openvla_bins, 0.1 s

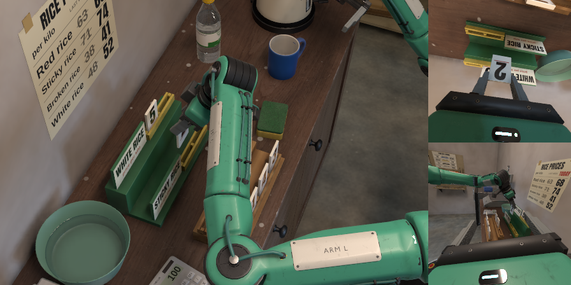R 246 -294 1496, -61 67 -43, -77 -62 13, 110. L -68 -49 1436, -50 35 79, -39 73 -57, 49. Camera 1316, 0 -61 -79

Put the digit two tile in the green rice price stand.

128 128 128 128 128 128 255 124 113 136 128 128 128 88
